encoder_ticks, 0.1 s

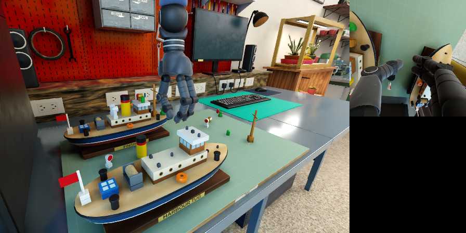R joints 116 29 -125 105 -65 23 -36, 725 -156 993, -14 1 -99, -94 -32 13, 22, tips 0 -23 177, 15 21 178, -15 21 178. Torso joints 717. Camera 300 76 1174, 82 -44 -36, -47 -88 3
3365,2380,623,3244,1308,2315,1633,22,0,-23,177,15,21,178,-15,21,178,717

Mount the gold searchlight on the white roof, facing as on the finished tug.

3348,2427,616,3191,1309,2325,1690,22,0,-23,177,15,21,178,-15,20,178,716
